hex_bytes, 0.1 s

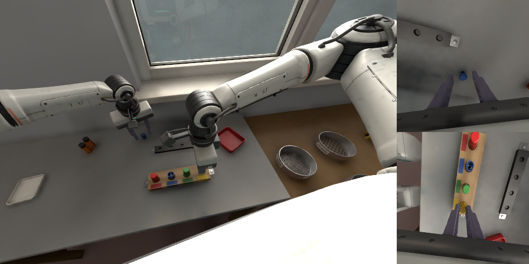R 10 429 207, 0 100 0, -19 0 98, 16. L -251 459 381, -11 98 17, -84 0 -54, 50. Base. Camera 493, 0 76 65, 100 0 0

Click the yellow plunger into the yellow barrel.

7F77FC80C800800800F0C8008008008008008009C4800800800
